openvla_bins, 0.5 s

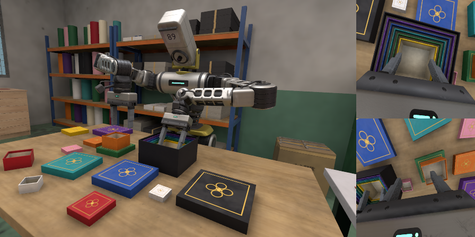R -219 19 687, -6 98 18, -88 -13 45, 74. L -32 100 664, -28 91 -30, -88 -13 45, 71. Base. Camera 1097, 5 -98 -19

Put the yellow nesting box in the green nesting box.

106 132 157 129 117 125 93 129 116 126 128 128 127 141 128 128 128
